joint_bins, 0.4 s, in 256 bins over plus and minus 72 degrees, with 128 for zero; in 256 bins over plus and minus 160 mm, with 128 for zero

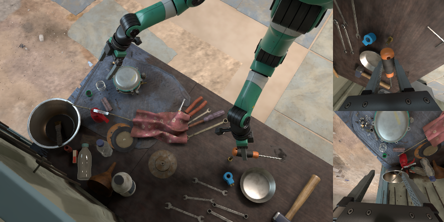R joints 30 -31 115 0 -51 0, 208 -320 224, 48 -28 -83, 50 86 0, 80. L joints 9 -19 80 -27 -53 127, 143 310 92, 11 38 -92, -84 -46 -29, 33. Torso joints 513. Base. Camera 544 240 1351, -27 -21 -94, -58 81 -1

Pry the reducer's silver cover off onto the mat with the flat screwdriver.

128 128 128 128 128 128 255 120 130 129 124 128 136 0 128 128 128 128
